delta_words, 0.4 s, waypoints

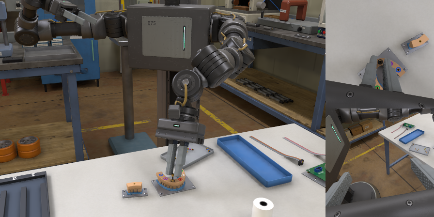R -271 140 1213, 89 42 -18, -15 -10 -98, 110. L 28 427 674, -17 87 -47, -85 11 51, 13. Camera 480, 0 37 93, 100 0 0

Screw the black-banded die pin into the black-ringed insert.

R right 0 L right 0 tipaway 9 ccw 48 tipleft 26
